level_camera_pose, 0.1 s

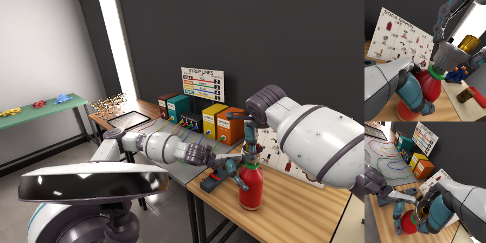R 214 437 626, 0 100 0, 23 0 97, 66, tips 21 13 153, 31 98 154, 6 99 154. L 219 590 621, 57 49 -66, -76 -1 -65, 84, tips 21 -6 153, 29 -109 155, 5 -112 154. Base. Camera 1577, -5 43 90, 99 11 0
R553609407500600500523500597066t500500500i500500500m500500500 L555647405557549434424499435084t500500500i500500500m500500500 B500500500

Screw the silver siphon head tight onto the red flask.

R553611407500600500523500597051t502531495i499480497m500489498 L555647405557549434424499435069t502469498i499520499m500513499
